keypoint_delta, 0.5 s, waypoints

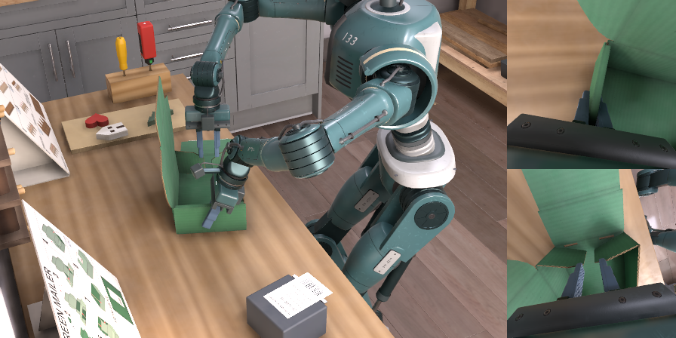R -139 997 1569, -2 99 -14, 100 3 8, 29. L -133 1044 1343, -45 89 -3, -8 0 100, 9. Base. Camera 1877, -1 56 83, 100 2 0

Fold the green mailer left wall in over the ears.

R500506500497501502506500502 L499531496498498498498498507 B500500500
